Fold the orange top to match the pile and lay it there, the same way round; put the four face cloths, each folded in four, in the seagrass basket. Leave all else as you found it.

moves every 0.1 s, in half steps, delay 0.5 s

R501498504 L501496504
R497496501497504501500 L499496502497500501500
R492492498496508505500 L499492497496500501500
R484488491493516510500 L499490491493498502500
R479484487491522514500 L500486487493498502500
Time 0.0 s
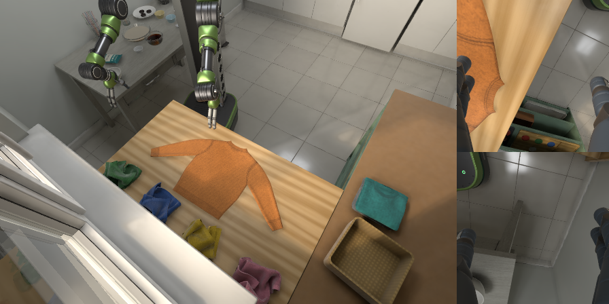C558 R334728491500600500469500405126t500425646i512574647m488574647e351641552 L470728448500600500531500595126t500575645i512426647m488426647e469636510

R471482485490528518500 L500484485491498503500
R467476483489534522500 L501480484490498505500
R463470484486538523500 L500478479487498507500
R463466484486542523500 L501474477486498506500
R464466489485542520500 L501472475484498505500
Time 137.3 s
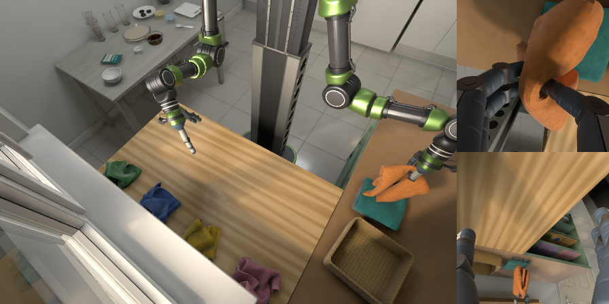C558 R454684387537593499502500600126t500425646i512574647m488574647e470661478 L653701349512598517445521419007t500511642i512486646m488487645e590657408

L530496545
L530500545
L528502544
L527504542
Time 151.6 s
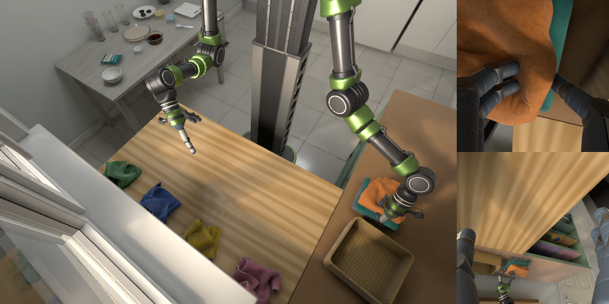C558 R454684387537593499502500600126t500425646i512574647m488574647e470661478 L635737323511598516444519419031t500525646i512477647m488477647e591653396

L495496496495500503500t500503500
Lt500505500i500495500m500499500
L496498499497500503500t500503500m500501500
L497496497t500503500i500497500
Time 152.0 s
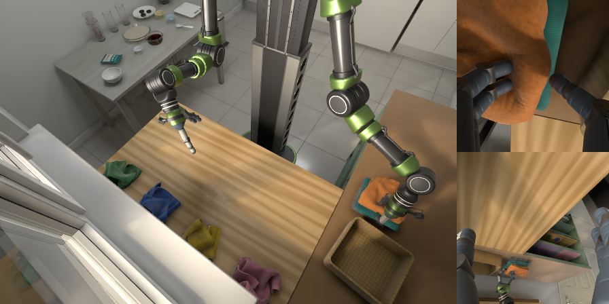C558 R454684387537593499502500600126t500425646i512574647m488574647e470661478 L634737322509598515444517419042t500528646i512469647m488469647e591652395

L497490497497500501500
L496482499497500501500t500502500i500498500m500500499
L496474499497500501500i500499500m500499500
L498466499497500501500t500503500m500498500
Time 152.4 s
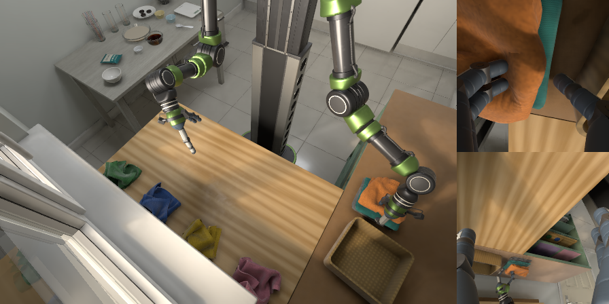C558 R454684387537593499502500600126t500425646i512574647m488574647e470661478 L634736321508599513443515419051t500533646i512465646m488465647e591653396

L498458499495500503500i500501500
L499454502495502503500t500505500i500498500m500496500
L499452504494502500500
L500454506490502497500t500504500i500497500m500496500
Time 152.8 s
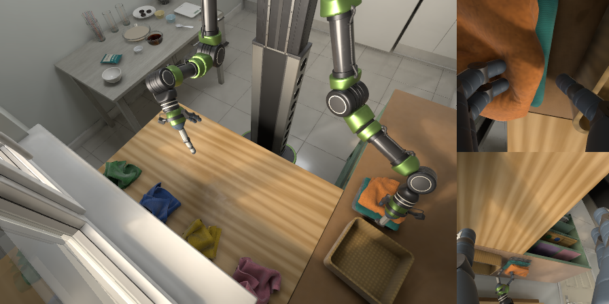C558 R454684387537593500502500600126t500425646i512574647m488574647e470661478 L633735321507599512443513419054t500535646i512463646m488466646e590653396

L501456509487502494500t500504500i500496500m500495500
L503458511486502491500t500504500i500496500
L503462516487502489500t500506500i500494500m500494500
L505462518487502489500t500504500i500496500m500496500
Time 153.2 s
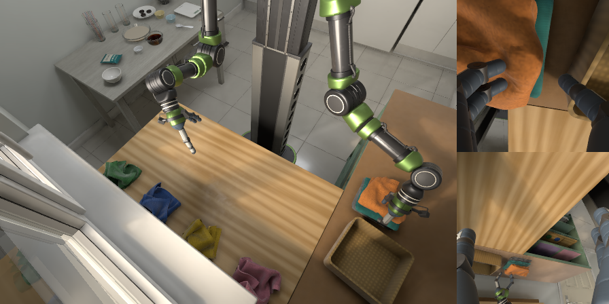C558 R454684387537593499502500600126t500425646i512574647m488574647e470661478 L633729320506599509443511419059t500539646i512462646m488463647e589654398

L508464521487502489500t500506500i500493500m500493500
L509464524485504489500t500504500i500496500m500496500
L509466526485504489500t500507500i500493500m500493500
L508466528485502489500t500504500i500496500m500496500
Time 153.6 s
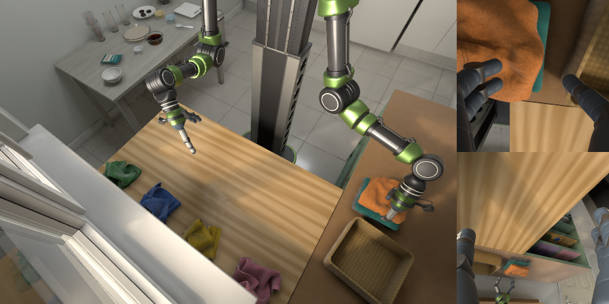C558 R454684387537593500502500600126t500425646i512574647m488574647e470661478 L633722321509600502442507419068t500543646i512458646m488458647e587656402

L508466528487502489500t500507500i500493500m500493500
L509466526487502489500t500504500i500496500m500496500
L509466526487504489500t500508500i500492500m500492500
L509466524487504489500t500504500i500496500m500496500
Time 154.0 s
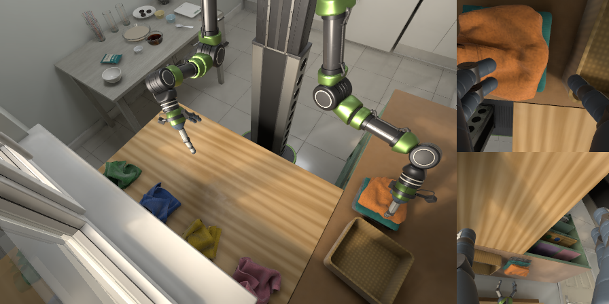C558 R454684387537593500502500600126t500425646i512574647m488574647e470661478 L635716324516599494441504419080t500549646i512452646m488452647e583658408

L507464523487504488500t500509500i500491500m500491500
L507464523488502486500t500504500i500496500m500495500
L507462523488502486500t500510500i500490500m500490500
L507464523490502486500t500504500i500495500m500495500
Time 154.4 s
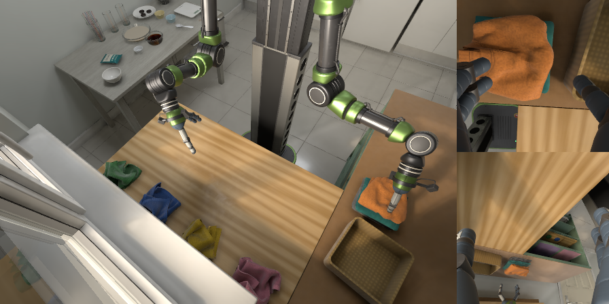C558 R454684387537593499502500600126t500425646i512574647m488574647e470661478 L636710328521597486440501420093t500556646i512446647m488446647e579660414

L507466523491504489500t500509500i500491500m500491500
L506472521493502489500t500504500i500496500m500496500
L505478516492502491500t500506500i500494500m500494500
L502484513494502492500
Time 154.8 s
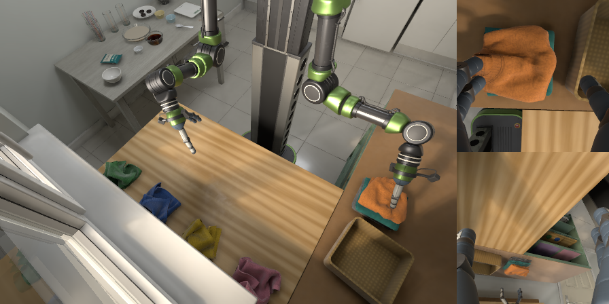C558 R454684387537593500502500600126t500425646i512574647m488574647e470661478 L638705331528593478439500421108t500563646i512438647m488438647e575661419

L501488509
hold
hold
hold
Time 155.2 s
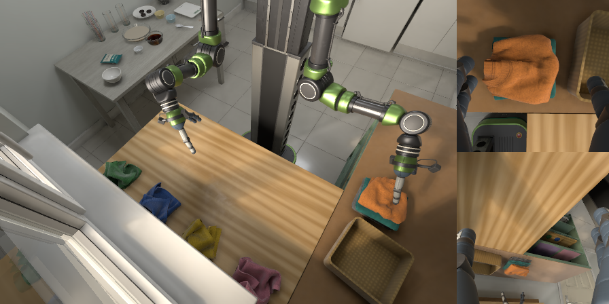C558 R454684387537593499502500600126t500425646i512574647m488574647e470661478 L639699334534590473437500422126t500572646i512429647m488429647e571661423

L503502503501500503500t500496500i500504500m500504500
L506506502t500488500i500512500m500512500
L508510500503498505500
L510512501503498505500t500490499i500511499m500510499
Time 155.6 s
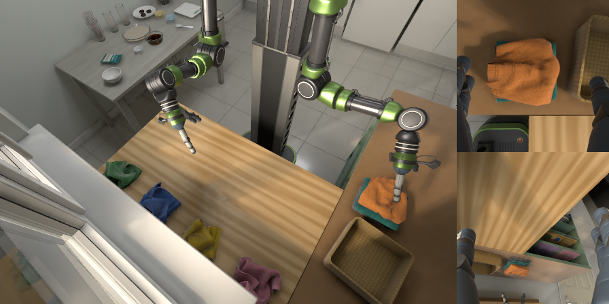C558 R454684387537593499502500600126t500425646i512574647m488574647e470661478 L640698335536589470437500423126t500575646i512426647m488426647e570662425

L512516502504498508500t500490499i500511499m500510499
L515518500506498508500t500490500i500511500m500511500
L516522501508498509500t500489500i500512500m500512500
L517524499508498509500t500488500i500513500m500512500
L516526501508498509500t500489500i500512500m500512500
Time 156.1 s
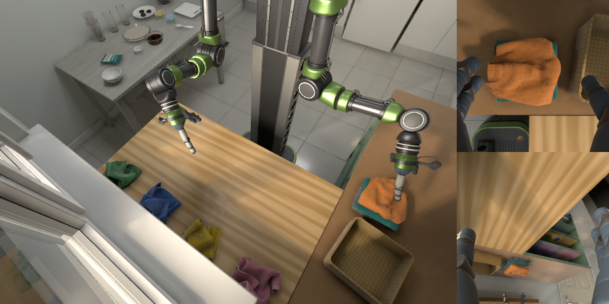C558 R454684387537593499502500600126t500425646i512574647m488574647e470661478 L640699335534589472437500422110t500564646i512437647m488437647e571662424

L516526501507498511500t500489500i500512500m500512500
L516526501507498511500t500488500i500511500m500512500
L516526501507498511500t500494500i500505500m500505500
L516526501507498511500t500495500i500504500m500505500
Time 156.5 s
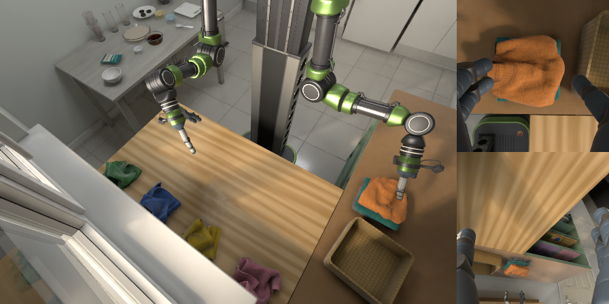C558 R454684387537593499502500600126t500425646i512574647m488574647e470661478 L643702335531592475438500422085t500552646i512450647m488450647e574661422

L516526501507498511500t500497500i500503500
L516526501508498509500t500490498i500508499m500508499
L515528500508498509500t500496499i500502499m500503499
L515528500508498509500t500501500i500499500m500499500
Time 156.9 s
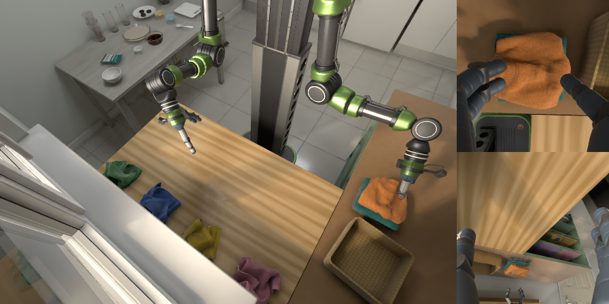C558 R454684387537593499502500600126t500425646i512574647m488574647e470661478 L646707335525595480439499421057t500538646i512464647m488464647e578661418

L515530500507498511500t500504501m500497501
L516528501507498511500
L516530503507498511500
L516528503508498509500
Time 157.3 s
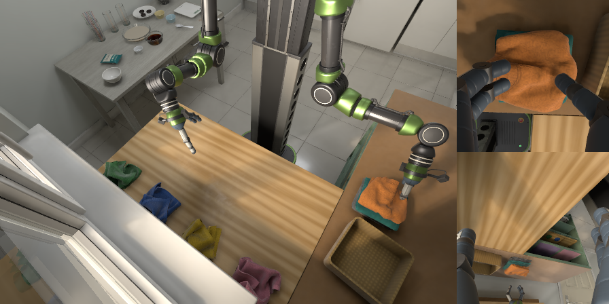C558 R454684387537593499502500600126t500425646i512574647m488574647e470661478 L648712334520597484440499420045t500532645i512469646m488469646e582659415

L514530502508500509500
L512530502506500508500
L512530502505500510500
L512530502505498510500
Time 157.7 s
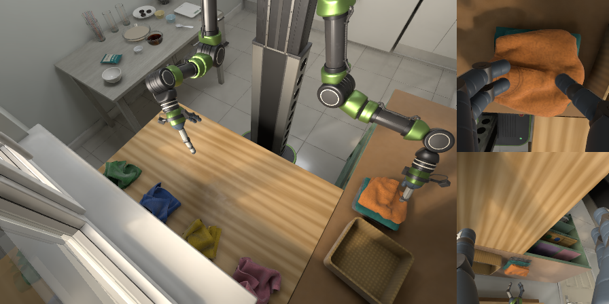C558 R454684387537593499502500600126t500425646i512574647m488574647e470661478 L651717334515598489441500419050t500534646i512467646m488466647e587658411

L514530502506498508500
L513530504506498508500
L511530504506498508500
L510526503506498508500
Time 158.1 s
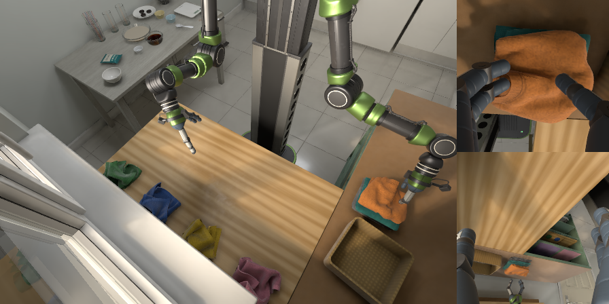C558 R454684387537593499502500600126t500425646i512574647m488574647e470661478 L653723334509599493441500419050t500534646i512467646m488466647e592656408

L508522502
L505518504503500503500
L505514504503500503500
hold
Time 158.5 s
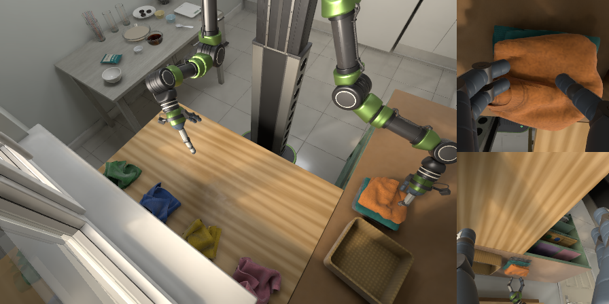C558 R454684387537593499502500600126t500425646i512574647m488574647e470661478 L655728334504600497442500419050t500534646i512467646m488466647e597653404

hold
hold
hold
hold
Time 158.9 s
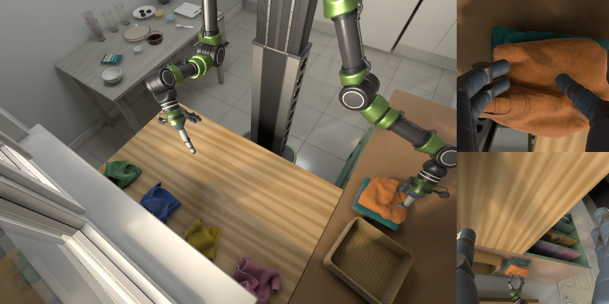C558 R454684387537593499502500600126t500425646i512574647m488574647e470661478 L656732334501600499442500418050t500534646i512467646m488466647e601651401

L497502501
L497506501
L497510501
L499510504
L499510504
L499508502498500499500
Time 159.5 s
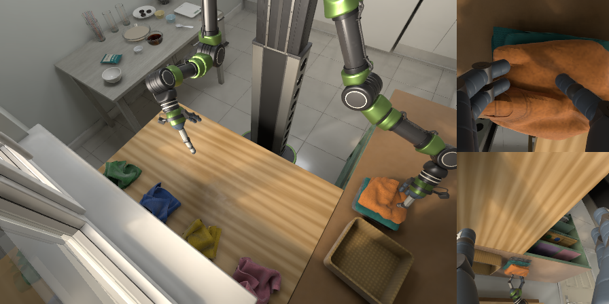C558 R454684387537593499502500600126t500425646i512574647m488574647e470661478 L657733335500600500442500418050t500534646i512467646m488466647e603650400

L499508502
L499510502
L499510504
L499510502
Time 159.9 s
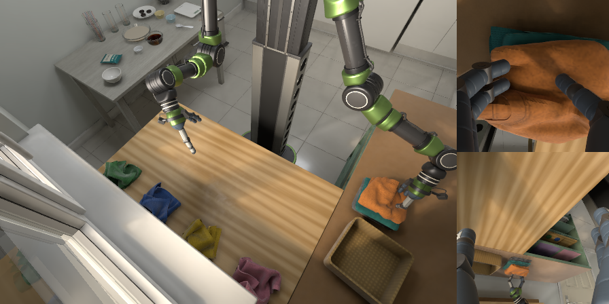C558 R454684387537593499502500600126t500425646i512574647m488574647e470661478 L656735334500600500442500418050t500534646i512467646m488466647e603650399

L499510502
L499510502
L499510502
L499512504
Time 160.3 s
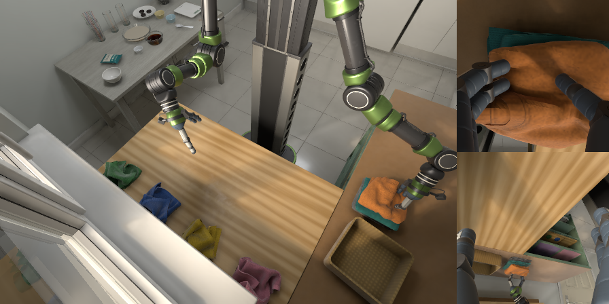C558 R454684387537593499502500600126t500425646i512574647m488574647e470661478 L656737334500600500442500418050t500534646i512467646m488466647e604649399

L499496502m500501499
hold
L499496504
hold
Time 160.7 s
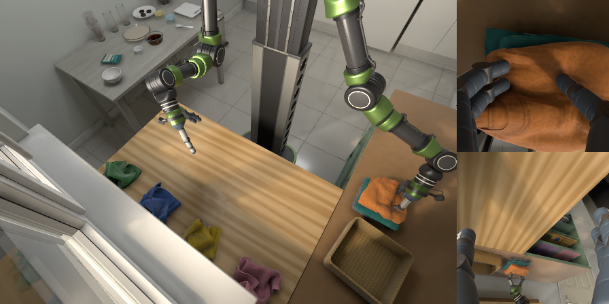C558 R454684387537593499502500600126t500425646i512574647m488574647e470661478 L657739334500600499442500418051t500534646i512467646m488466647e604649398

Lt500499500
hold
hold
L501500503500502500500
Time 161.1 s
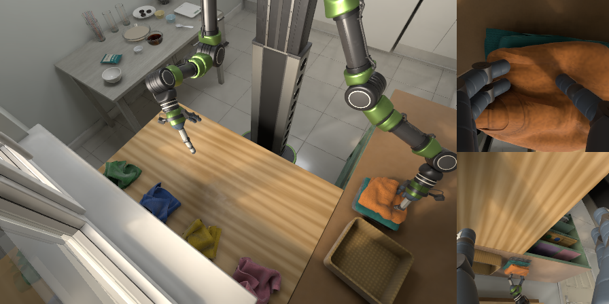C558 R454684387537593499502500600126t500425646i512574647m488574647e470661478 L657738334500600499442499418050t500534646i512467646m488467646e605648398

L504500501500504500500
L506500500500506500500
L506500500500508500500
L506498500500508500500
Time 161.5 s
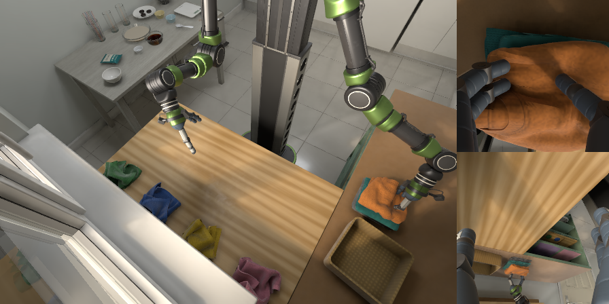C558 R454684387537593499502500600126t500425646i512574647m488574647e470661478 L656738334500600499442500418050t500534646i512467646m488467646e604649399

L507498498500508500500
L507498498500508500500
L507500498500508500500
L507500498501508498500
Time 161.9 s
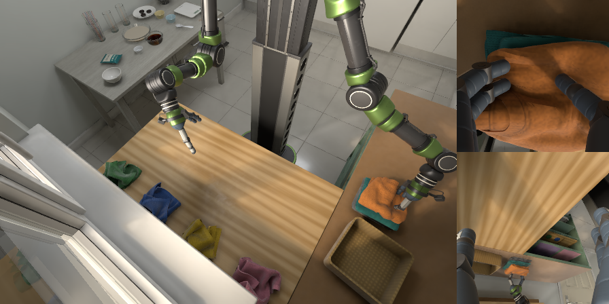C558 R454684387537593499502500600126t500425646i512574647m488574647e470661478 L657739334500600499441499420050t500534646i512467646m488467646e605648398

L506500500501510498500
L504500499502510501500
L504498499502508501500t500500499
L506498500500506500500
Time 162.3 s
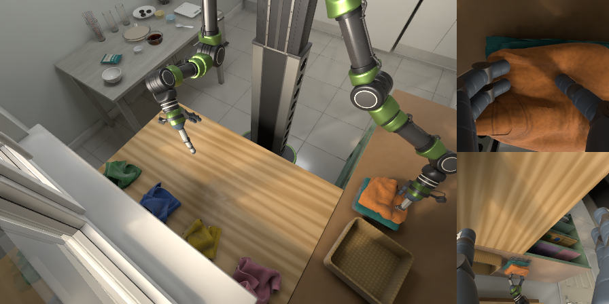C558 R454684387537593499502500600126t500425646i512574647m488574647e470661478 L658739334500600499437499423049t500534646i512467646m488467646e608646396

L504500501500506500500
Lt500500501
Lt500500501
hold
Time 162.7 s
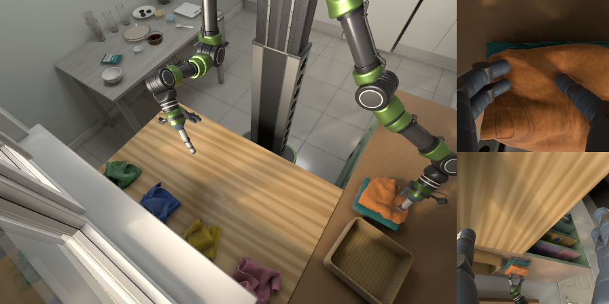C558 R454684387537593499502500600126t500425646i512574647m488574647e470661478 L659739333500600500433500426050t500534645i512467646m488467646e610644394

hold
hold
hold
hold
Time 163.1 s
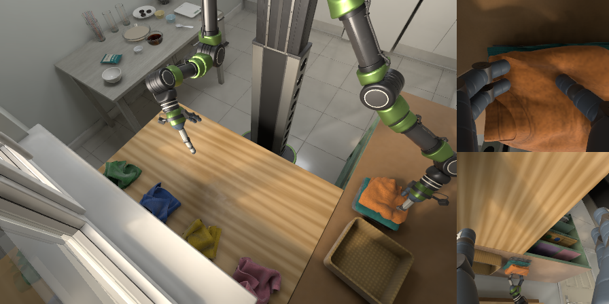C558 R454684387537593499502500600126t500425646i512574647m488574647e470661478 L660739333499600500430500428050t500534645i512467646m488467646e613641392

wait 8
Lt500499500
hold
Lt500501500i500499500m500498500
L499496502
L499490502t500502500i500498500
L499484502501498498500t500502500
L499478504t500503500i500497500m500498500
L499472504t500503500
L499468504500498500500i500497500m500497500
L499466504498496499500
L497466503t500502500i500497500m500497500
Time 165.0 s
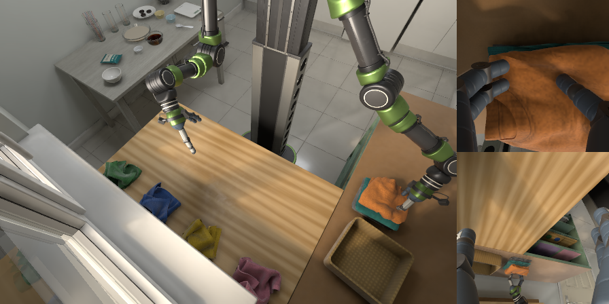C558 R454684387537593499502500600126t500425646i512574647m488574647e470661478 L660738333499600500430500428052t500535645i512466646m488466646e613642392

L494470505500496500500t500502500
L494470505500496500500t500503500i500498500m500497500
L490472505500494500500t500505500i500496500m500495500
L488472505500494500500t500502500i500498500m500497500
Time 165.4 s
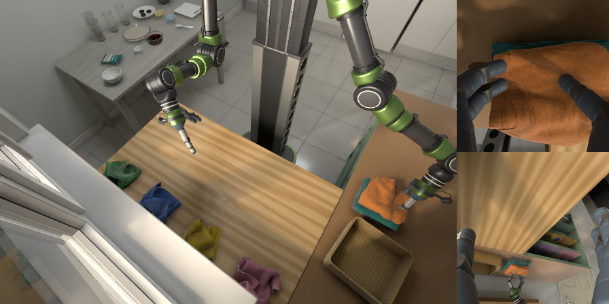C558 R454684387537593499502500600126t500425646i512574647m488574647e470661478 L660734333500600501431501427057t500538645i512463646m488464646e609645395

L482472505500492500500t500506500i500493500m500493500
L477474505500492500500t500502500i500497500m500498500
L473476506500492500500t500508500i500491500m500492500
L468480507500492500500t500502500i500498500m500498500
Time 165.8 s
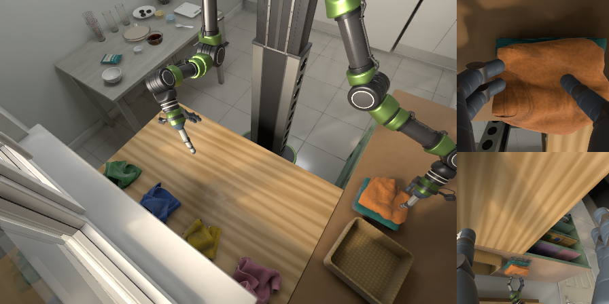C558 R454684387537593499502500600126t500425646i512574647m488574647e470661478 L659729333500600500433500426062t500540645i512461646m488461646e606647397

L470484507500492500500t500509500i500492500m500491500
L470490507500492500500t500502500i500498500m500498500
L472496508499492502500t500508500i500492500m500492500
L472500510499492502500t500502500i500497500m500498500
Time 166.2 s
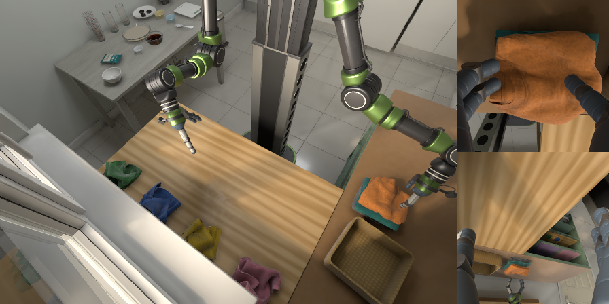C558 R454684387537593500502500600126t500425646i512574647m488574647e470661478 L656725334501600500436501423072t500545645i512456646m488456646e602650400

L472506510500492500500t500508500i500492500m500492500
L474508511498492499500t500502500i500498500m500497500
L474512511498492499500t500506500i500494500m500493500
L476512509498492499500t500503500i500497500m500497500
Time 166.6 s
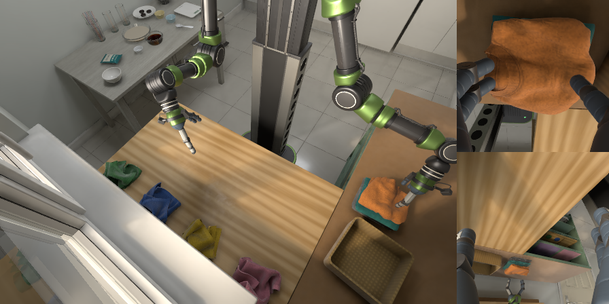C558 R454684387537593499502500600126t500425646i512574647m488574647e470661478 L651723334501600501440501420084t500551646i512450646m488450646e597653403

L481514509500494500500t500505500i500495500m500495500
L485512508
L490508505m500498500
hold
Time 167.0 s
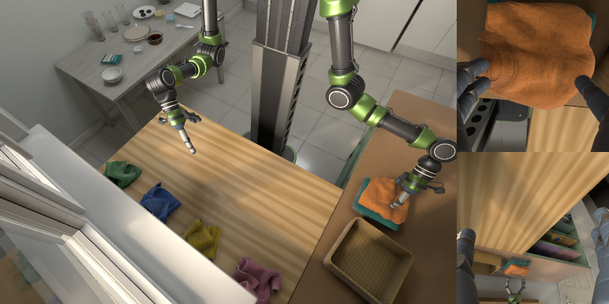C558 R454684387537593499502500600126t500425646i512574647m488574647e470661478 L647724336500600500444500417096t500557646i512444647m488444646e592655406

hold
hold
hold
L499500504500498500500
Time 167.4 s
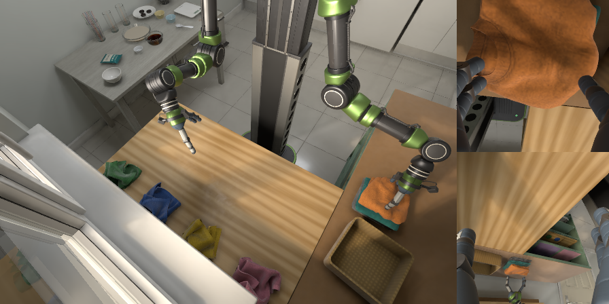C558 R454684387537593499502500600126t500425646i512574647m488574647e470661478 L644726337500600500446500416105t500562646i512440647m488439647e589657408

L499506504
L499510504
L501512504
L501512503
L501512503
L499514502
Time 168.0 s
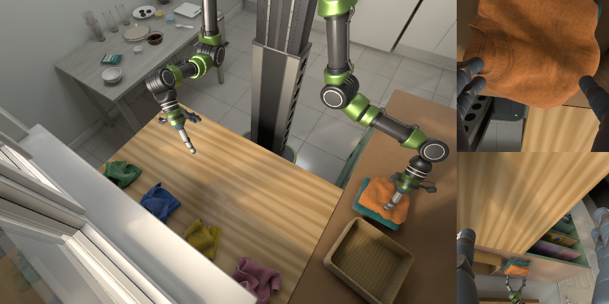C558 R454684387537593499502500600126t500425646i512574647m488574647e470661478 L643727337500600500447500415105t500562646i512439647m488439647e589657409

L499512502
L499512502
L499512502
L499514502
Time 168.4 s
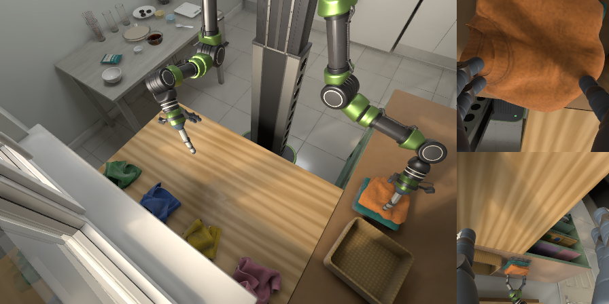C558 R454684387537593499502500600126t500425646i512574647m488574647e470661478 L643729337500600500447500415105t500562646i512439647m488439647e589657408

L499514504
L499514504
L499512502
L499512502
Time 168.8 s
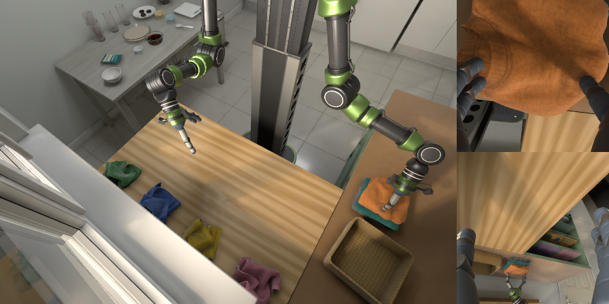C558 R454684387537593499502500600126t500425646i512574647m488574647e470661478 L643731337500600500447500415106t500562646i512439647m488439647e589657408

L499514502
L499514504
L501514503
L501514504
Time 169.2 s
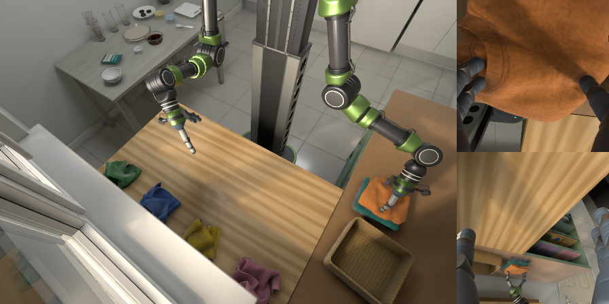C558 R454684387537593499502500600126t500425646i512574647m488574647e470661478 L643734337500600500447500415106t500562646i512439647m488439647e590656408

L501516503t500499500
L499496502500500500500
Lt500498500
hold
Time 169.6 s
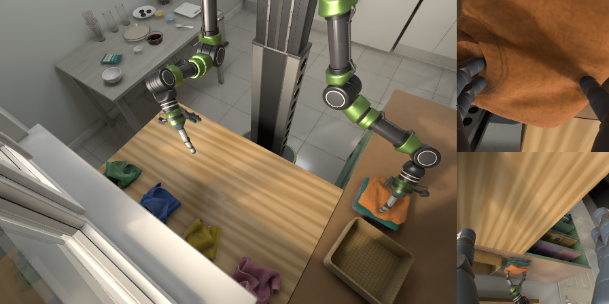C558 R454684387537593499502500600126t500425646i512574647m488574647e470661478 L643736337500600500447500415106t500563646i512439647m488439647e590656407

Lt500498500
hold
hold
Li500499500
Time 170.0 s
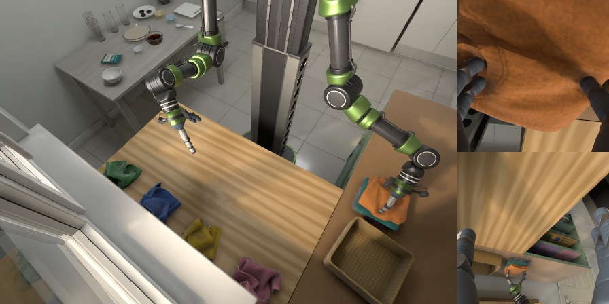C558 R454684387537593499502500600126t500425646i512574647m488574647e470661478 L643737337500600500447500415107t500563645i512439647m488439646e591656407

hold
L501494504t500499501
L501488504
L501476504m500499501
L499466504500502500500m500499500
L499454502t500500501
